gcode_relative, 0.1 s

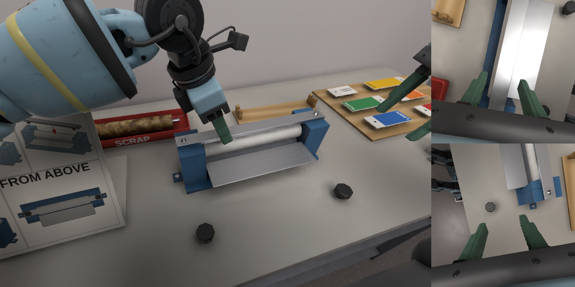R 375 -391 182, 14 34 -93, 99 1 15, 54. L 500 -120 130, 1 -35 -94, -100 -1 0, 52. Base. Head -16 45. Camera 207 -23 390, 68 -20 -70, -28 -96 0

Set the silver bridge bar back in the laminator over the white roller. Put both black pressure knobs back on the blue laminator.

T1 G91 G1 X-1.9 Y3.2 Z-4.8 A-0.9 B0.0 C0.9 S54.4
T2 G91 G1 X-11.0 Y6.4 Z12.0 A1.0 B0.2 C1.8 S52.4
